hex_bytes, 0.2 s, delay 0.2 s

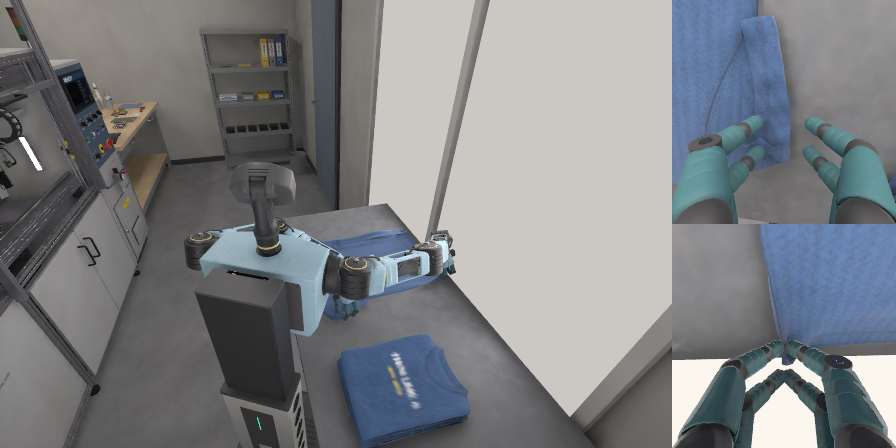R 499 948 1021, 33 94 9, -26 0 97, 0, tips 18 -7 132, 19 9 132, -19 5 132, -19 -5 131. L 43 959 816, 0 100 0, 49 0 -87, 43, tips 18 29 131, 19 -30 131, -19 -29 131, -19 30 131. Base. Camera 1810, 0 56 83, 100 -1 0

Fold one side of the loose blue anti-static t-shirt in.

800800800800800800FFF8008008008008008008008008008008008007FE80284E8008008009EB800800800800800800800800800800800800800800800
